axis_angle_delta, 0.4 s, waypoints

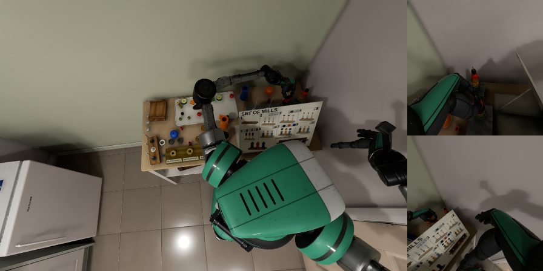R 328 -108 439, 16 52 -84, 87 -47 -13, 96, tips 15 -12 123, 21 106 124, 4 106 125, -13 107 122, -28 104 102. L 574 140 172, -17 -43 -89, -93 36 0, 6, tips 15 -32 124, 16 -62 126, 7 -44 68, -10 -41 61, -21 -41 55. Base. Camera -104 110 1070, 24 28 -93, 59 -80 -9

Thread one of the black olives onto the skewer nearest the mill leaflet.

right position: 0.0 0.0 0.0; rotation: -0.19 0.98 -0.11 0.3; thumb: 0.0 0.0 0.0
left position: 0.0 0.0 -0.3; rotation: 0.32 0.10 0.94 0.2; gripper: 0.0; thumb: 0.1 -0.4 -0.1; index: 0.1 0.4 -0.1; middle: 0.0 0.0 0.1; ring: 0.0 0.1 0.0; little: 0.0 0.0 0.0
base: 0.0 0.0 0.0
